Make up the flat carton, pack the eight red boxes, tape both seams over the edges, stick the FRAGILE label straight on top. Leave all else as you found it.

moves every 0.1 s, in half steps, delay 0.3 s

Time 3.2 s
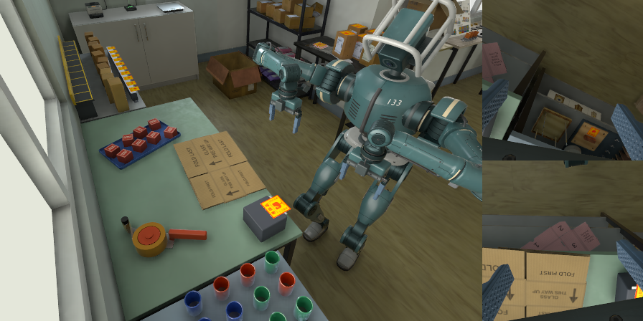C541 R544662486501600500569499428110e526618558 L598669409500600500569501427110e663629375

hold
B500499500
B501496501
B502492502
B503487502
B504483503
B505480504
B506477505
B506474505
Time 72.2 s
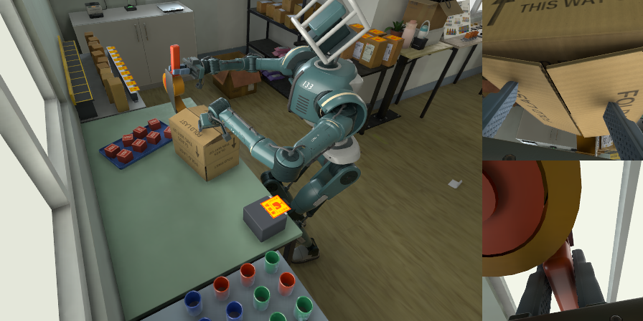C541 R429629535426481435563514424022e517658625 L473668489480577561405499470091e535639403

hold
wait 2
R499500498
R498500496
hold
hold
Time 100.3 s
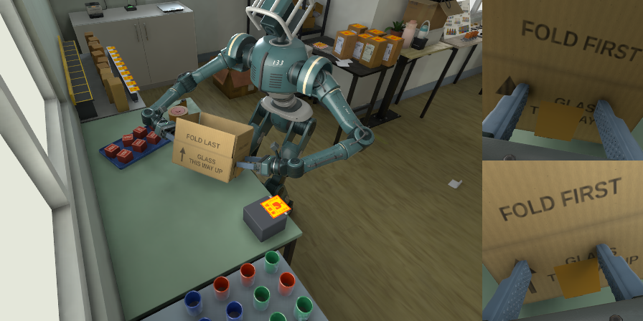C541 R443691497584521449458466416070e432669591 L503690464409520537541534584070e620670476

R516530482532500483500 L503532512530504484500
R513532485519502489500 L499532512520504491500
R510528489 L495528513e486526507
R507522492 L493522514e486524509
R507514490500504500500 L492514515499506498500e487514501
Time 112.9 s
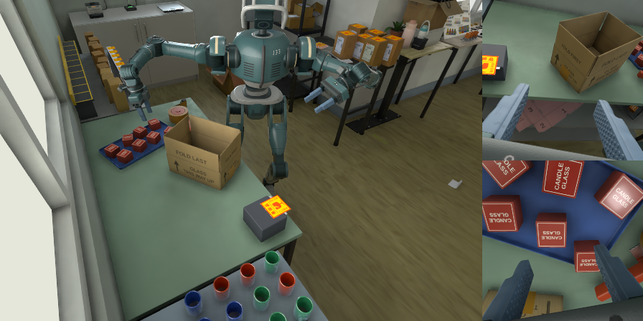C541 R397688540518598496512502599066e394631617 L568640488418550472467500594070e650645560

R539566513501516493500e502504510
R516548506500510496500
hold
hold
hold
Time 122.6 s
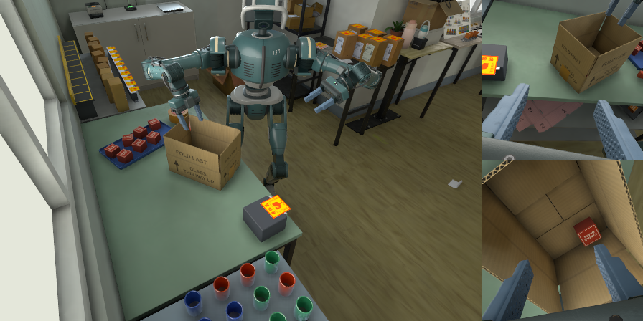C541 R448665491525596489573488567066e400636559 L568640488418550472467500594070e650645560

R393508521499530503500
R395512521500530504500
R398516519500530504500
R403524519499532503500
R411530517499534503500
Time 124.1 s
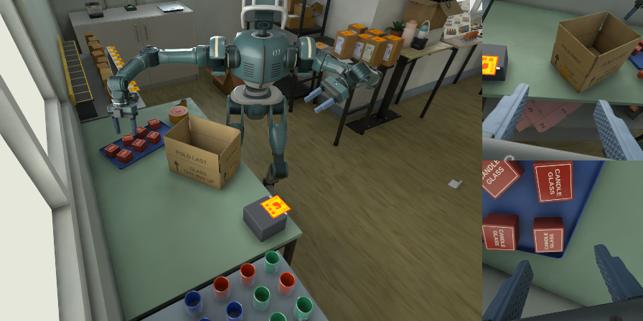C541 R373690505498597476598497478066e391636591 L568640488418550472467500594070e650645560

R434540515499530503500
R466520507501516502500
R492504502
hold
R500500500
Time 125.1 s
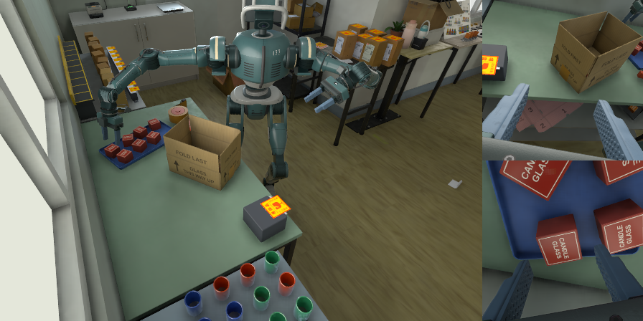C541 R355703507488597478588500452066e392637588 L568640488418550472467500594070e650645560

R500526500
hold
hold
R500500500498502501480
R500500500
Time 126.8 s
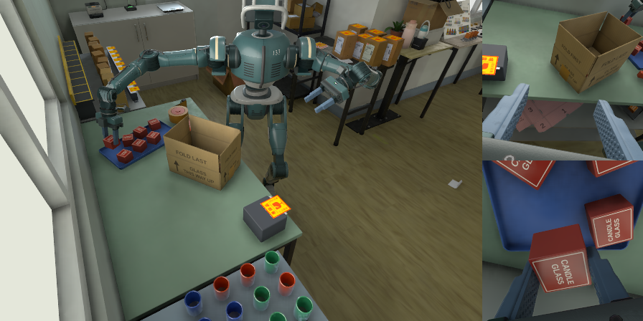C541 R358698504489597476591500459048e392638586 L568640488418550472467500594070e650645560

R577446475499462503500
R577444475499462503500
R578444474499462503500
R579446476499462503500
R579446476499462503500
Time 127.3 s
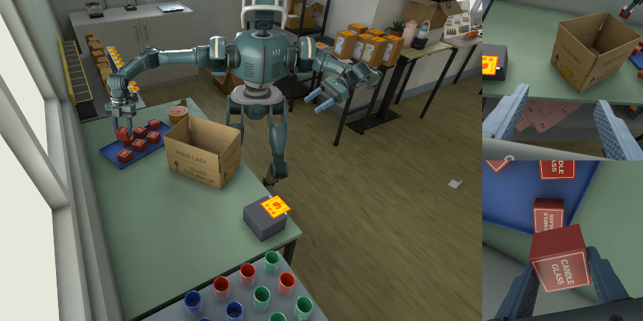C541 R378682498495596472600503493048e392636587 L568640488418550472467500594070e650645560

R579450476499464503500
R584454476499464503500
R589464474499464503500
R596476470499466503500e511498453
R603486469499468503500e512496450
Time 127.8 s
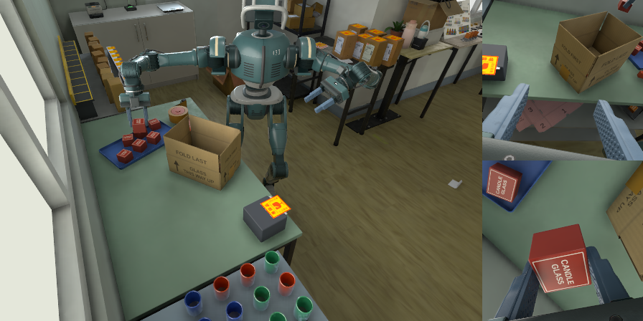C541 R403666491503596471595507531048e393637578 L568640488418550472467500594070e650645560

R605494470499468503500
R607498470499470503500
R608500467498470501500
R607500470498470501500
R607500470499470503500
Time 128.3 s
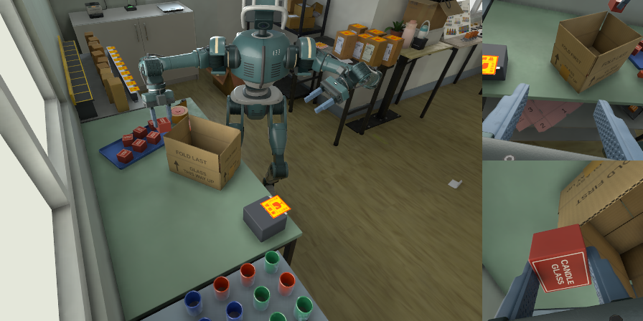C541 R431663484509596472580510559048e399637563 L568640488418550472467500594070e650645560

R607500470499470503500
R607500470499470503500e549496435
R607500470499470503500e553492438
R599506471499472503500
R578532477498478501500
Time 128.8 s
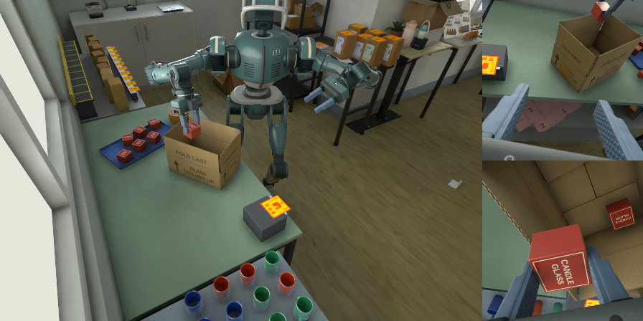C541 R458663476514596474562512578048e408638548 L568640488418550472467500594070e650645560

R550562485498486501500
R524590491
R510604493500498500500
R503610496
R501612497
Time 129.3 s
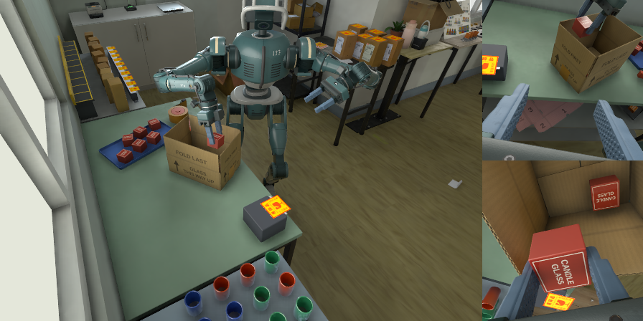C541 R479672471517596476545514588048e420640536 L568640488418550472467500594070e650645560

R503606496e502536508
R503602496
R501582497
R502562499
R500532500
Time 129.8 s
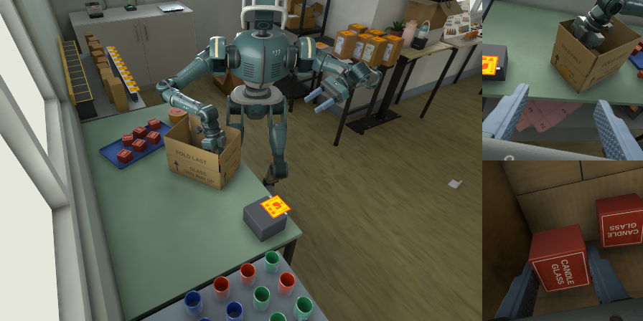C541 R480705469517596477544514589048e421654538 L568639488418550472467500594070e650645560

hold
R498504501
hold
R500500500500500500500
hold
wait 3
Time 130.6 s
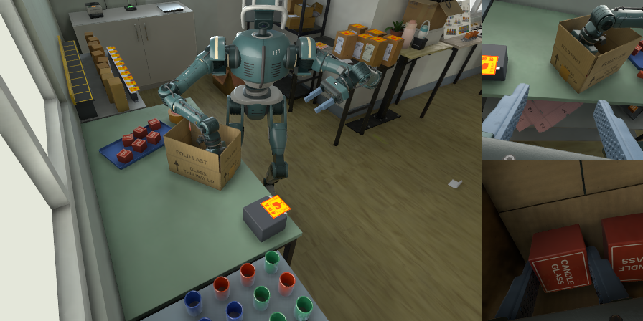C541 R480713469518596476544514589048e422658538 L568640488418550472467500594070e650645560

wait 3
R500500500500500500507
hold
hold
R498472501
R497428504
R495400504
R495394504
R497392504
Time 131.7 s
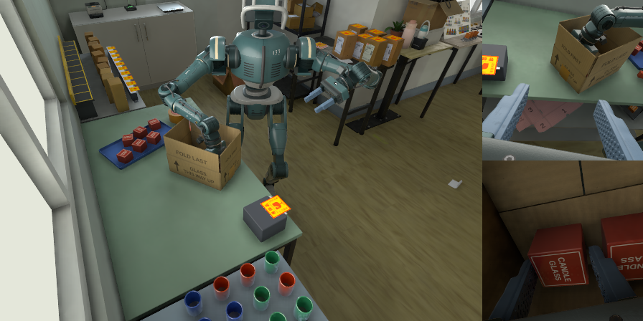C541 R480708469518596476544514589055e420655538 L568640488418550472467500594070e650645560

R497392504
R495394504e502450490
R494398505500500500511
R483416519500502500500
R463450539502504499500
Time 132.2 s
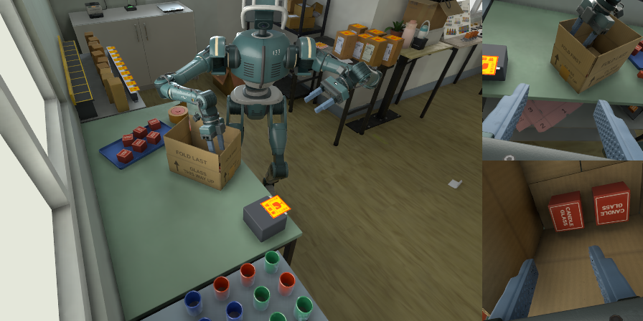C541 R479679471518595476544514589055e420643536 L568640488418550472467500594070e650645560

R445478557502506499500
R433496569504508498500
R426506577504508498500
R425508580504508498500
R426508579504508498500
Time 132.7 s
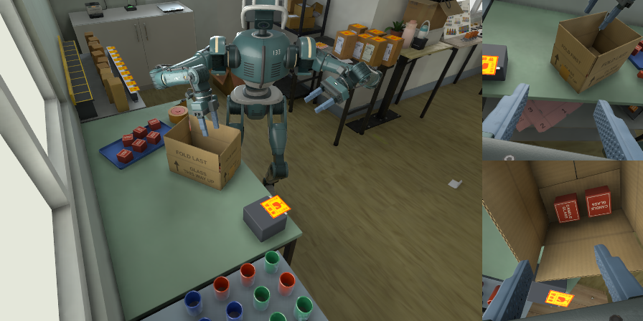C541 R471663478517596476547513587066e414638542 L568640488418550472467500594070e650645560

R426508577502508499500
R426510577501508497500
R425508580503508496500
R425508580504508498500
R426510577504508498500
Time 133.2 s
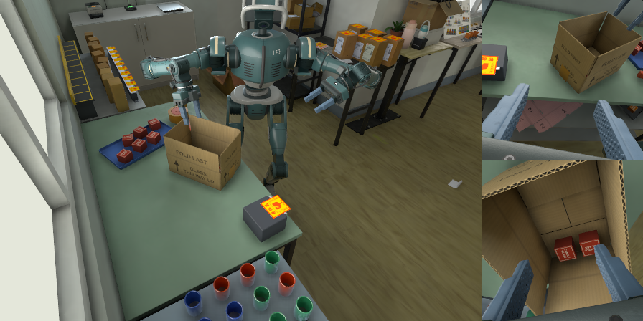C541 R448665502517596476555511583066e395638573 L568640488418550472467500594070e650645560

R427514576504510498500e499478615
R429522575504510498500
R430532572504510498500
R431542570504510498500
R433550569504512498500
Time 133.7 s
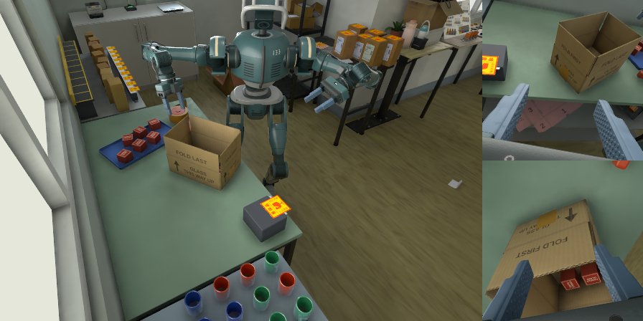C541 R430668521517596477561508579066e392632600 L568640488418550472467500594070e650645560

R435554568504512498500
R437558567504512498500e531490567
R437558567504512498500e530500559
R437558567504512500500
R436558565504512500500
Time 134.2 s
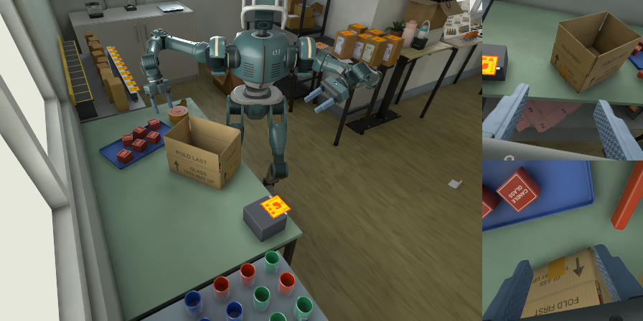C541 R411680540517596478569504572066e398626627 L568640488418550472467500594070e650645560

R438558566504512498500
R438556566504512498500
R453542551502508499500
R482518522
R497502504
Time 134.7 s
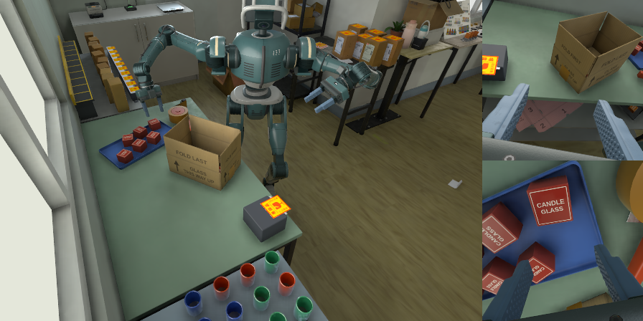C541 R394696558517596479577501564066e405626639 L568640488418550472467500594070e650645560

hold
hold
hold
hold
R501500497
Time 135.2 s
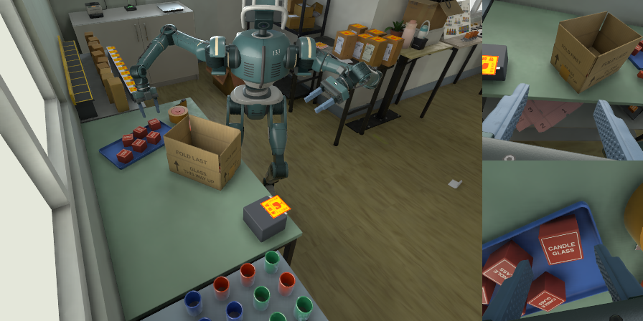C541 R388701564516596479579500561066e407626642 L568640488418550472467500594070e650645560

hold
R499500498
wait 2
R507524488500502500500
R516550477
R512560483
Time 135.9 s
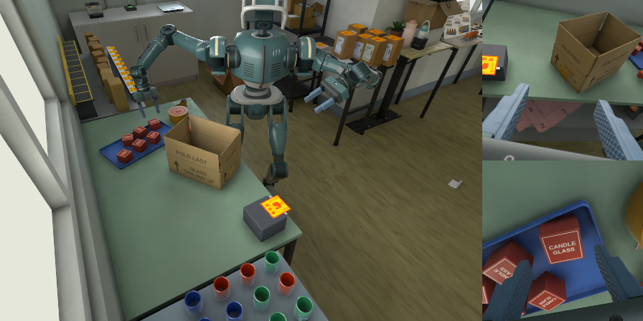C541 R388701564516596479579500561066e407626641 L568640488418550472467500594070e650645560

R505554496e487516482
R500532500
R498510501
hold
R500500500500500500480
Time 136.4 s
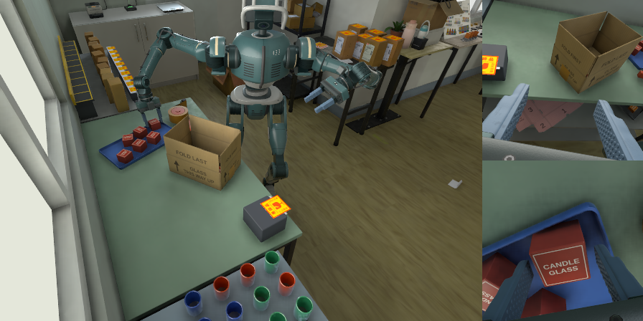C541 R390714561516596479580499560066e403629637 L568640488418550472467500594070e650645560

hold
hold
hold
hold
hold
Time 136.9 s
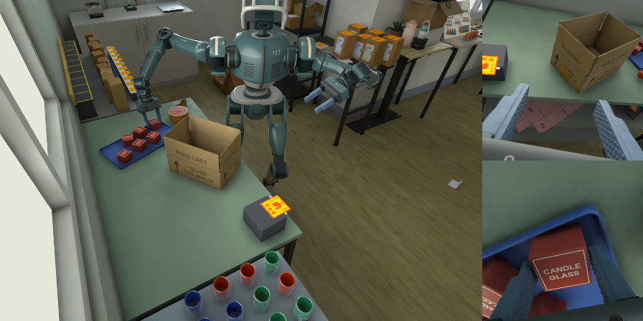C541 R390714561516596479580500560050e403629636 L568640488418550472467500594070e650645560

R502454499500500500497
R507410492
R526402479502496499500
R545416464504490498500
R559426450503488496500e484500475
R564430443503486496500e476506463
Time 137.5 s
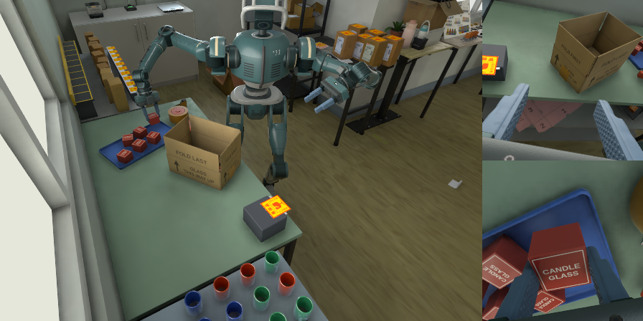C541 R391702560516597479580500561048e405627638 L568640489418550472467500594070e650645560

R566430443503486496500e472508454
R568430442503486496500
R566432443503486496500
R567434444502486495500
R568440442502486495500
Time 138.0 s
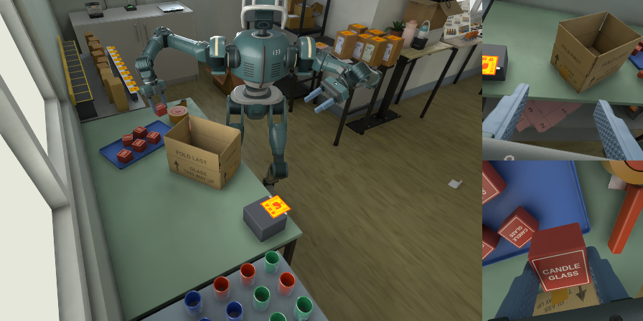C541 R410679544520597485570496571048e399627627 L568640488418550472467500594070e650645560

R569448441503488496500
R574460437503488496500
R577474433503488496500
R578488430503490496500
R581496429501490497500
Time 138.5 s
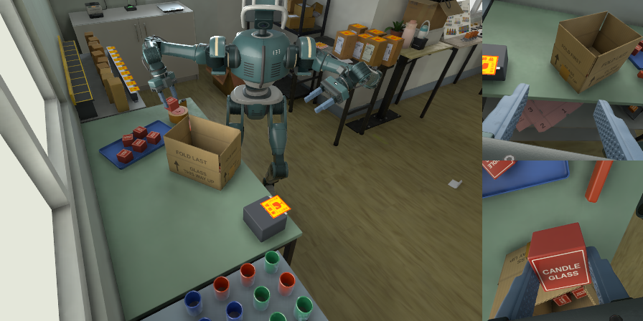C541 R427665530525596490562492578048e393630608 L568640488418550471467500594070e650645560

R583498428501490497500
R583498428501490497500
R582500431502490499500
R584500430502490499500e551508392
R581502429501490497500e553500407
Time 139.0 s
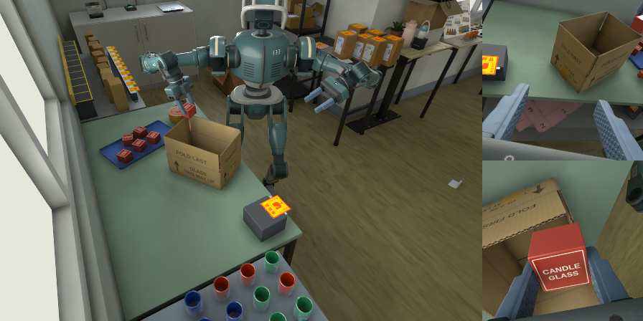C541 R449662511527596496553489584048e394637575 L568640488418550471467500594070e650645560

R577510433501492497500e557506418
R558536453501494497500e542518447
R534566473499496498500e519526480
R514592487e502536504
R505606497e495540513
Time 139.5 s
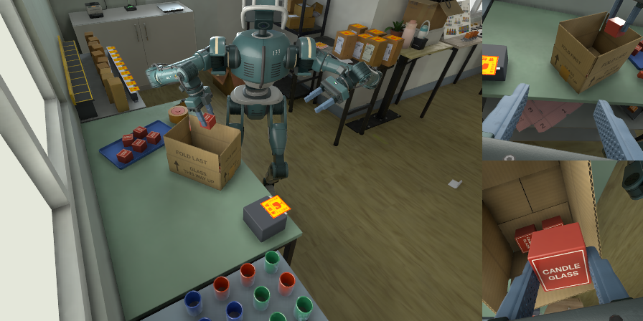C541 R471664493529596500545486588048e409640547 L568639488418550471467500594070e650645560

R501610502e494540516
R501608502e496536515
R501604502
R501600502
R501582502
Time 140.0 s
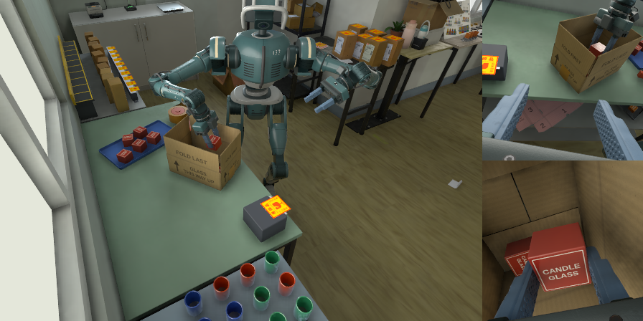C541 R474691491530596501544486589048e410650547 L568640488418550472467500594070e650645560

R500560500
R500532500
hold
hold
R500504500501500502507
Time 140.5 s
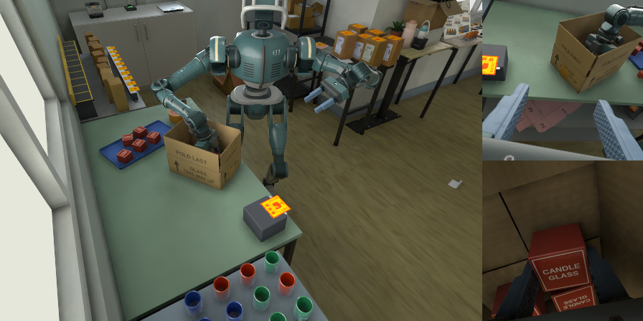C541 R474713491530595500544486589048e411658549 L568640488418550472467500594070e650645560

hold
hold
hold
R500490500
R500452500
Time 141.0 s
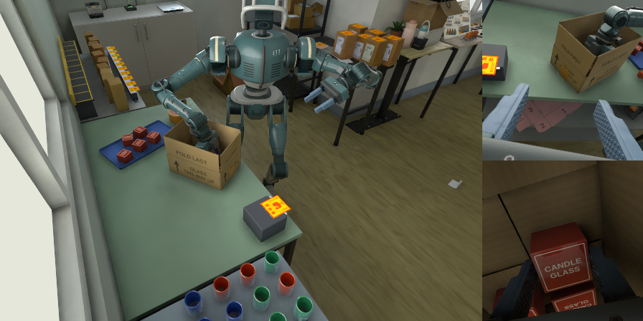C541 R474713491529596500544486589055e411659549 L568640488418550472467500594070e650645560

R497410499
R497392499
R497390499e497456488
R498390501
R498392501502500499500
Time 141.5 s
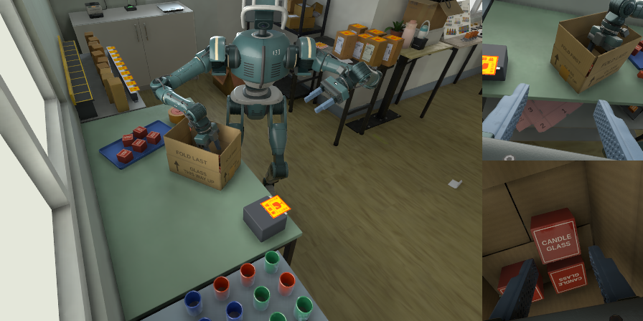C541 R474700491529596500544487589055e411655548 L568640488418550472467500594070e650645560

R496396500
R488402503500498500511
R466432518
R442466532498498501500
R420490542498498501500
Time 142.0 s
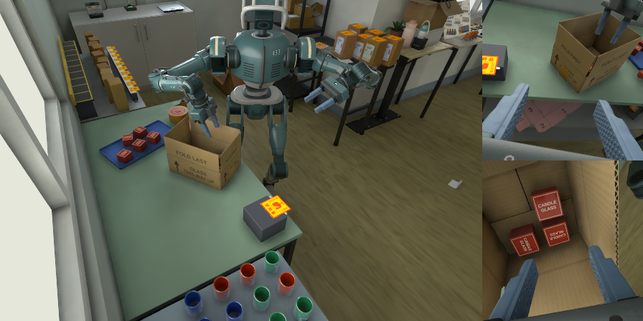C541 R472668491529596500544486589059e411643544 L568640488418550472467500594070e650645560

R408504550498498501500
R403510552496496502500
R403510552496496502500
R405512551496496502500
R407512550
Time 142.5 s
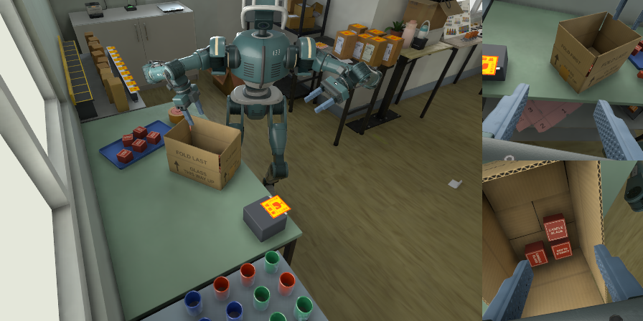C541 R451664503529596498542489590066e399641562 L568640488418550472467500594070e650645560

R407516550499498503500
R410522549497496504500
R416536546496496502500
R420550542496496502500
R427564538495496504500e501482564
